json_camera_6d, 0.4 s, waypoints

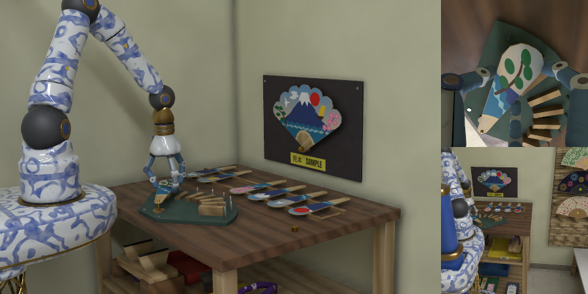R -151 106 1701, 5 97 23, 99 -2 -13, 71, tips 0 -36 146, 40 26 147, -39 25 147. Base. Camera 473, -3 -98 -19
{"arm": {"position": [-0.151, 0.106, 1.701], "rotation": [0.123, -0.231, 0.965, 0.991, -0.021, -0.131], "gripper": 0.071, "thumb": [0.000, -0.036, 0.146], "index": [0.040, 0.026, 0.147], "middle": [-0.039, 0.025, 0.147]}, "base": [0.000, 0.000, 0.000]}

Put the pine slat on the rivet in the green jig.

{"arm": {"position": [-0.151, 0.122, 1.704], "rotation": [0.123, -0.236, 0.964, 0.991, -0.014, -0.130], "gripper": 0.056, "thumb": [0.000, -0.030, 0.145], "index": [0.039, 0.023, 0.147], "middle": [-0.039, 0.023, 0.147]}, "base": [0.000, 0.000, 0.000]}
